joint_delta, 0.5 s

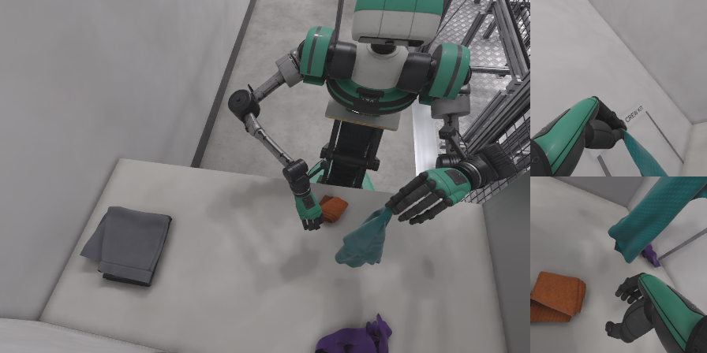R joints 62 47 -69 106 64 -61 10, 479 -87 947, -6 -6 -100, 69 72 -9, 49, tips 15 15 124, 21 79 125, 4 79 125, -12 79 122, -27 81 109. L joints 63 16 -7 97 63 -64 -12, 587 89 1382, 56 -60 -57, -40 41 -82, 0, tips 15 -45 124, 22 -51 126, 4 -46 123, -13 -47 122, -28 -49 109. Torso joints 324. Base. Camera 887 -39 1950, -44 -22 -87, -32 94 -8

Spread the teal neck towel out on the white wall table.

R499502501499503502497499t500500500i500500500m500500500r500500500l500500500 L501498497499498501500500t506463478i497524488m501506497r500499500l500499500 B514398520
